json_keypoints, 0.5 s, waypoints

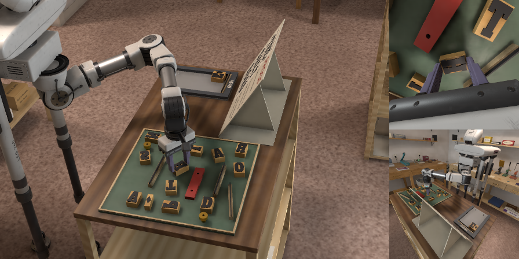R 698 -94 36, 1 0 -100, -61 -79 -1, 49. Base. Camera 1181 -1363 1226, -25 75 -61, 96 28 -5
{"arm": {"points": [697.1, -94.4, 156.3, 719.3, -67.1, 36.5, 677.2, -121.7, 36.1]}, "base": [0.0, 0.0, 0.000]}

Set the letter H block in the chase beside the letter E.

{"arm": {"points": [696.3, -87.0, 189.5, 716.2, -63.6, 69.6, 678.8, -110.4, 69.3]}}
